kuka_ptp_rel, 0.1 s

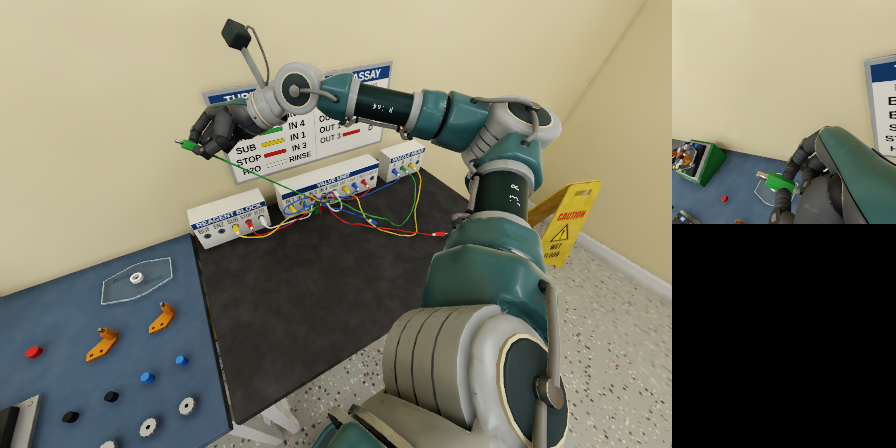R joints 123 78 -110 111 -68 37 -121, 546 -196 367, 11 84 -53, 98 -17 -6, 0, tips 17 36 106, 19 57 107, 6 45 62, -10 43 56, -22 42 51. Torso joints 723. Base. Head -49 46. Camera 106 -68 595, 45 -52 -72, -76 -65 0

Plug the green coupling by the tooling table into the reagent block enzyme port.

PTP_REL {A1 0.06, A2 -0.17, A3 0.07, A4 -0.06, A5 -0.05, A6 0.06, A7 0.20}
GRIP(0.0)
